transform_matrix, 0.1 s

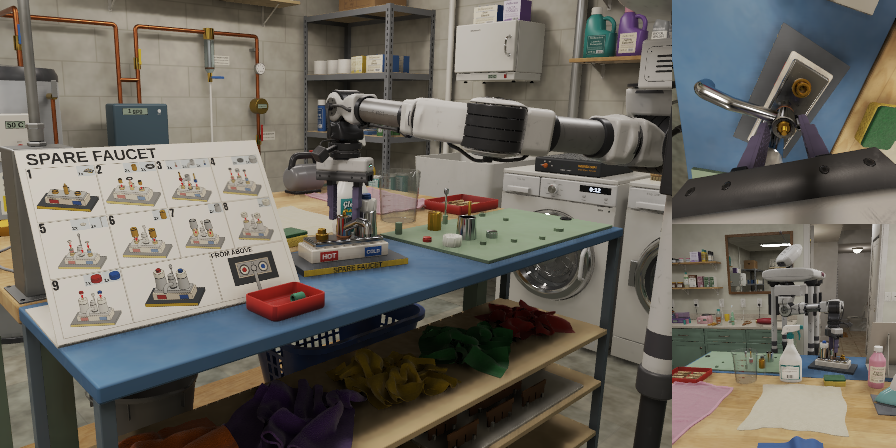R 678 390 966, -1 0 -100, 83 55 0, 41. Base. Camera -339 1082 1208, 82 -54 -21, -55 -84 1
matrix: -0.554 0.832 -0.008 0.678 0.832 0.554 0.004 0.390 0.008 -0.004 -1.000 0.966; gripper: 0.041
base: 0.000 0.000 0.000

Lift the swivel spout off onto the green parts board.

matrix: -0.554 0.832 -0.001 0.678 0.832 0.554 0.000 0.390 0.000 -0.001 -1.000 0.966; gripper: 0.001
